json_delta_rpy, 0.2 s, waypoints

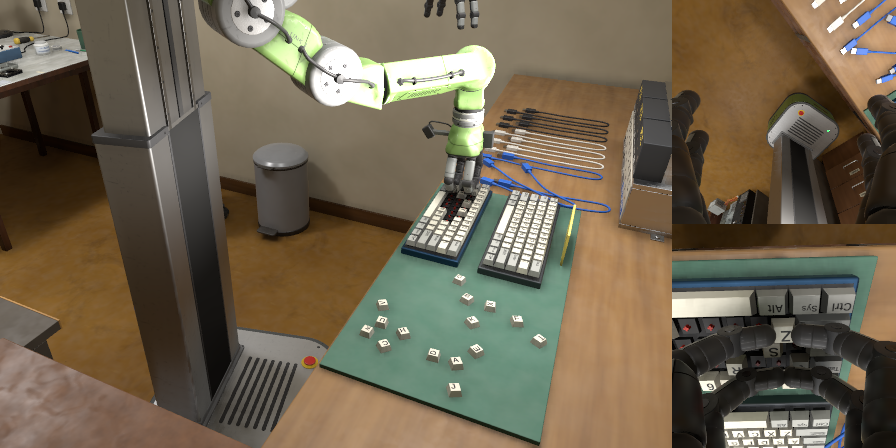R 491 116 838, 6 -1 -100, 24 97 1, 10, tips 18 -13 131, 18 13 131, -18 6 130, -18 -7 130. L 424 476 1116, 0 0 -100, 56 -83 0, 126, tips 18 74 147, 18 -74 147, -18 -74 147, -18 74 147. Base. Camera 429 -938 1378, -17 84 -52, 98 20 0

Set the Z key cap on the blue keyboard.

{"right": {"position": {"x": 0.0, "y": 0.0, "z": -0.9}, "rotation": {"roll": 0.1, "pitch": -0.5, "yaw": 0.5}, "grip": 0.09, "thumb": {"thumb_x": 0.0, "thumb_y": -1.5, "thumb_z": 0.0}, "index": {"index_x": 0.0, "index_y": 1.5, "index_z": 0.0}, "middle": {"middle_x": 0.0, "middle_y": 1.5, "middle_z": 0.1}, "ring": {"ring_x": 0.0, "ring_y": -1.5, "ring_z": 0.0}}, "left": {"position": {"x": 0.0, "y": 0.1, "z": 0.0}}, "base": {"forward": -0.2, "left": 0.0, "turn_left": 0.0}}
